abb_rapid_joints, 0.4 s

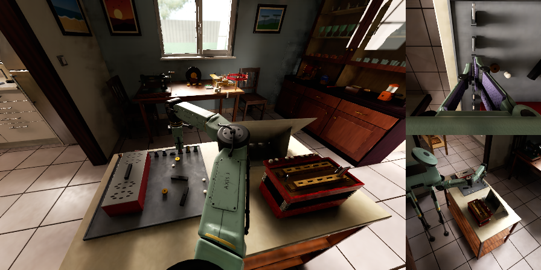R joints 30 102 -96 68 -77 89 124, 857 44 66, 0 0 -100, -100 -6 0, 3. Torso joints 615. Base. Camera 243 -11 571, 81 -11 -58, -13 -99 0
MoveAbsJ [29.8,101.5,-96.2,67.7,-77.0,89.0,123.6], vmax, fine, tool0;
g_MoveTo 2.9;
Set_torso [614.9];
Set_base [0.0,0.0,0.0];

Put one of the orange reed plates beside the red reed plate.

MoveAbsJ [34.2,106.6,-92.6,71.2,-73.5,93.1,123.6], vmax, fine, tool0;
g_MoveTo 0.2;
Set_base [0.0,-0.1,0.0];
